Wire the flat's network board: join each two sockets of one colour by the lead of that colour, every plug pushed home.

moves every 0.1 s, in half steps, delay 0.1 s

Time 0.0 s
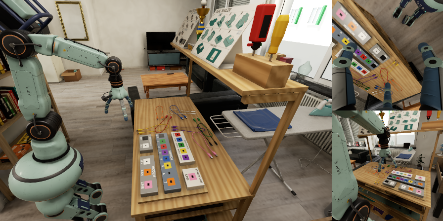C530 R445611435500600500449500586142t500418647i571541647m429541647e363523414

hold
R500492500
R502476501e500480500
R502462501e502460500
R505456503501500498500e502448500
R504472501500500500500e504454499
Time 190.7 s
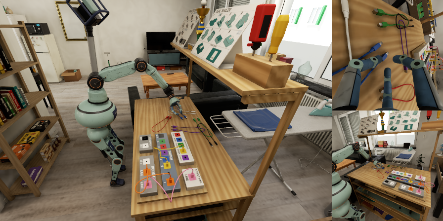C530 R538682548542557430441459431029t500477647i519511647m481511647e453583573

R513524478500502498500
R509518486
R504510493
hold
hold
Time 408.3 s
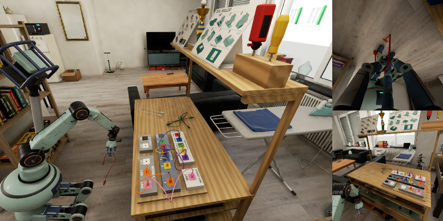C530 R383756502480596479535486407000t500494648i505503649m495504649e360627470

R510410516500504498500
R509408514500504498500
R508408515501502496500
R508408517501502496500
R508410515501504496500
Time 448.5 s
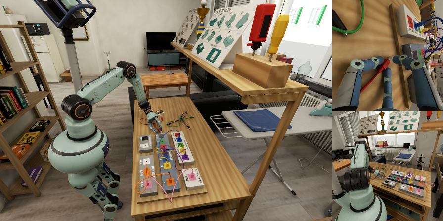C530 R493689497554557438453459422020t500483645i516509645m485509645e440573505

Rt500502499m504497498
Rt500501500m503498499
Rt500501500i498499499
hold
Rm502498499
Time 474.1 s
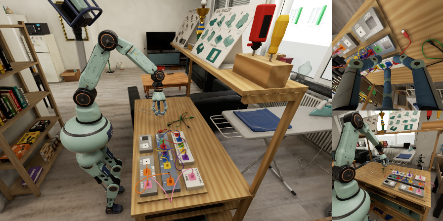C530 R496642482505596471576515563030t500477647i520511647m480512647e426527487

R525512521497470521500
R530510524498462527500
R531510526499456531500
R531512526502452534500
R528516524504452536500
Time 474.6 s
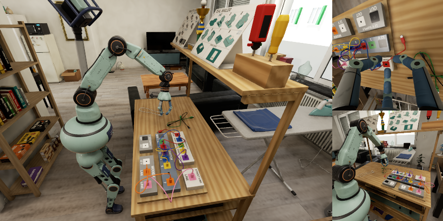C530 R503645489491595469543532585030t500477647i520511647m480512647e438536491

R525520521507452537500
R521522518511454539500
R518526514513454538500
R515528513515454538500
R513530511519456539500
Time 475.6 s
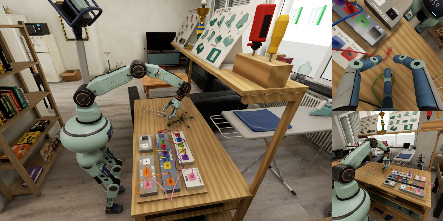C530 R509660495449582474450496586030t500477647i520511647m480512647e463573495

R502540501530468530500
R500540500526474525500
R498536500521482518500
R496534499511490512500
R496530499
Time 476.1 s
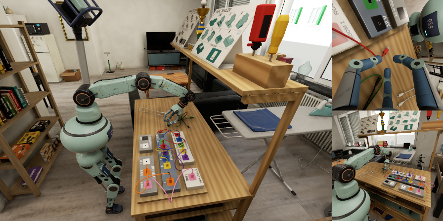C530 R509670496437575479437467570030t500477647i520511647m480512647e468590494

R498520500500500502500
R500508500
hold
hold
hold
R485510497501502496500
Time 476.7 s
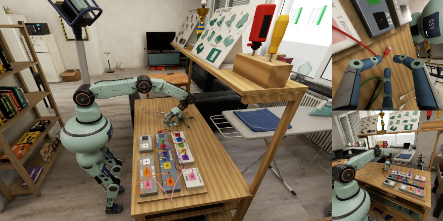C530 R508673495437574479437467570030t500477647i520511647m480512647e469593494

R470522495502506491500
R459528491503508487500
R454534488505508485500
R458536489503508487500
R463538492502506489500
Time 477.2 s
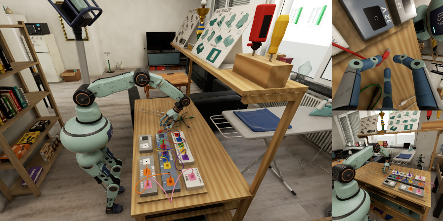C530 R499680493443581484438471573030t500477647i520511647m480512647e465577491

R474534494
R485524495501500498500
R494514499
hold
R500500500
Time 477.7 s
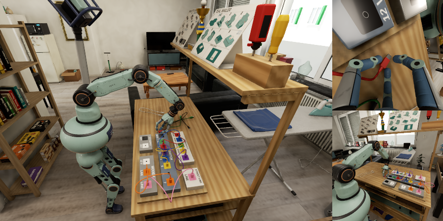C530 R494687492446583486438472574030t500477647i520511647m480512647e465575491

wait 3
R500502500
R502506500
R502508500
R502508500
R500500500
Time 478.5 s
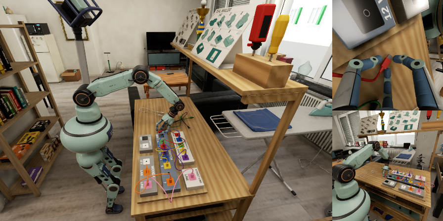C530 R495688492446583486438472574030t500478646i520511647m480512647e465576491

R500500500m500499500
hold
hold
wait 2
R502506500t500501501i497499500m502499500
R502510500t500502499i496498498m504498498
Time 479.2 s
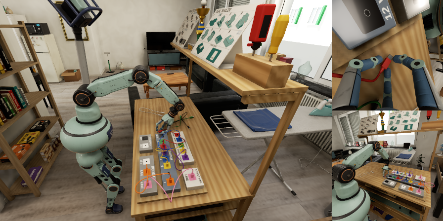C530 R495688492446583486438472574028t500479646i519511647m481511647e465576491

Rt500503499i494497498m506496498
R500508502500500502500t500503499i494496498m506496498
Rt500502500i495497498m505497498
Rt500502500m504497498
R498504500i497499499m504497498
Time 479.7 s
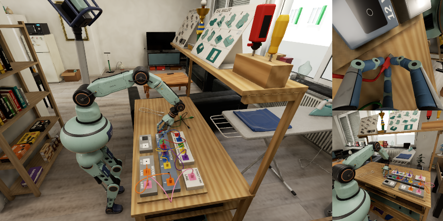C530 R495689492446583486438472574016t500483644i512507644m486509645e466578491

hold
hold
Rt500502500i498499499
R498498500
R498490500
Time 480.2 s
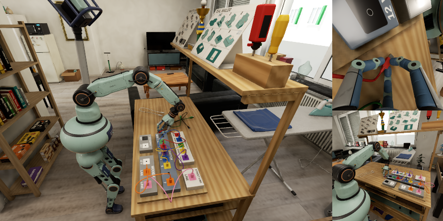C530 R495689492446583486438472574014t500484645i511507644m486509645e465577491

R498478500t500501500i500499500m503497499
R498470500i502500501m501498500
R500476500t500501500
R500488500
Rm502498499
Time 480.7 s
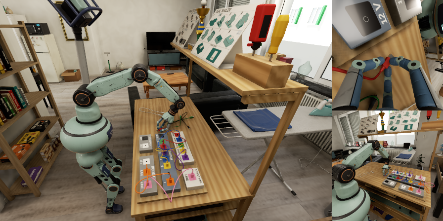C530 R495683492446583486438472574015t500483646i512507644m486509646e464573491

hold
hold
R500482502501502498500t500505498i496498498m506496497
R499460504501504496500t500506498i495497498m507495497
R497442505501506494500i495497498
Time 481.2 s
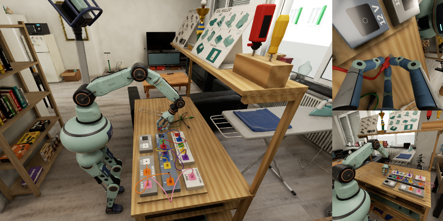C530 R495679492447584487439473574012t500484646i510505643m487509645e463569490

R495428505502510491500t500506497i496498498m507494496
R493416506502514489500t500508496i495498498m510492494
R491408504502516489500t500510495i494497497m511491493
R486404503502518489500t500509496i495497498
R484404504501520487500i496498498m511491493
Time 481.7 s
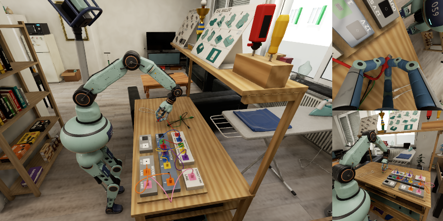C530 R493654494456589496448478582009t500485645i506504642m488508645e451549487

R482406504501524487500t500509495i496498498m512490492
R481408505501526487500t500509496i497498499m511490493
R481406505499530486500
R479406505499536486500
R479406507497544486500
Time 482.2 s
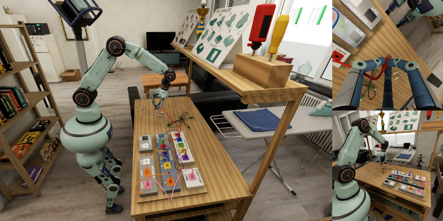C530 R488631496468594506468483593008t500485646i506504643m488508645e432530484

R482408510494550485500
R484418512492554483500
R487428513492558485500i498499498m510489493
R491440516491560488500t500510495i497498498m511488492
R498456519489560490500t499512494i495497497m513487491
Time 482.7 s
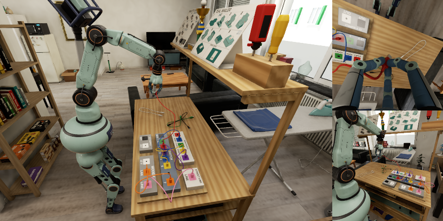C530 R485609499487599511517491598008t500485646i506504642m488508645e411519482

R505472523490562492500t499513493i493496496m515486489
R514486525490564494500t499514492i493496495
R521502528491562496500t499514492m516485488
R527514529493562496500t499514493i494497496
R532526532493562497500t499511494i498499499m513487490
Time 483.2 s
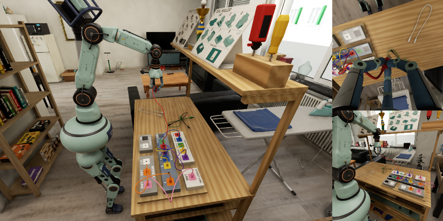C530 R490607506498600506568497573007t500485645i505503641m487507645e409518484

R537536535494564499500t499509495i501501501m511488492
R542544531494564499500t499511495i499500500m512487491
R546550528492562500500t499513493i497498498m514486489
R547556526492562502500t499514493i494497497m516485488
R549562526492562502500t499512494i498499499m513486490
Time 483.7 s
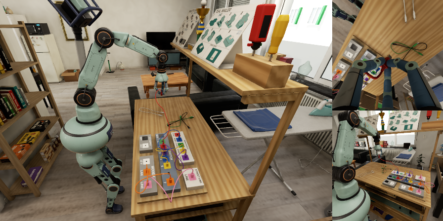C530 R501619514499600499597501523008t500485645i505503642m488507645e423525490

R554570520492564502500t499514493i496498498m515485489
R555574516493562504500t499514492m516484487
R556576510493558506500t499514492
R556576501493556506500t499515492
R555576489494556508500
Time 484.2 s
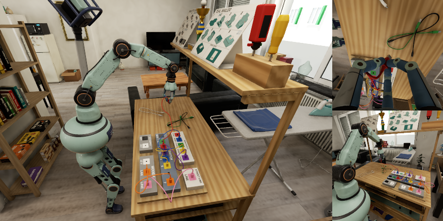C530 R517641518491599494592506462007t500485645i505503642m487507645e443543497

R554572475492554510500t499514492i497498498
R549562454493548512500t499514492
R540550435494540512500t499510495i504502502m511487491
R530536419496532511500t499510495
R522524411496524511500t499510495m512487491
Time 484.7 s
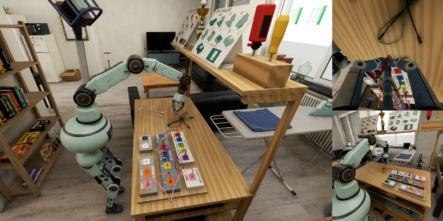C530 R527655504478597494571512431009t500485645i507504643m488507645e459564492

R513518405496516511500t499508496i497498498m509491494
R507514406496512511500t500506498i498499499m507493496
R500510414498508509500
R496514419497506507500t499507497i501501501m507491495
R496520437t499509496i499500500m509489494
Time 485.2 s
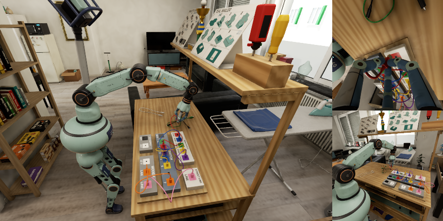C530 R528659480469595495562516423009t500485646i507504643m488508645e465572480

R496528456499502502500t499507496i498499499m508491495
R496528474i499499499m507492496
R499524486t499507496i501500500m507491495
R499514494t499508496i499499499m509489494
R500506498t499510495i496498498m510488492
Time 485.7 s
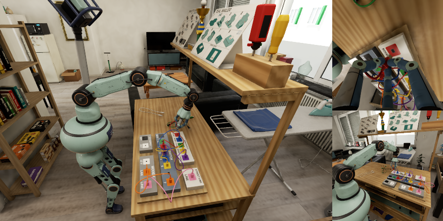C530 R527665472468595494561516422009t500485645i507504643m488508645e466575477

R500502500t499506497i502501501m506491495
Rt499507497i501501501
Rt499508496i499500499m508490494
Rt500507497m507492496
hold
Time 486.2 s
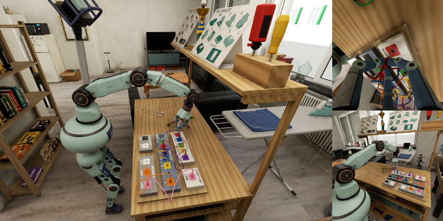C530 R527665472468595494561516422009t500484645i507504642m488508645e466575477

R500504498500506498500t499507497i501501501m506491495
R498510499499512496500t499509496i499500500m509490494
R497512497501512494500t500508497m508492495
R497510497501510494500t500507497m506492496
R500510498499510496500i501500500m506491495
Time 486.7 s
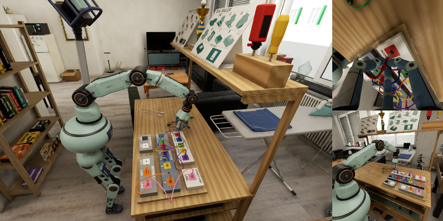C530 R527668472472596497554513417009t500484646i507504643m488508645e465573476

R500510498499508496500t499509496i499499500m508490494
R500512498500508498500t499507496i501500500m506491495
R500510498t500507497i499500500m506492496
R500512500500502498500t499506497i502501501m505492496
R500512500i499500500m506492496
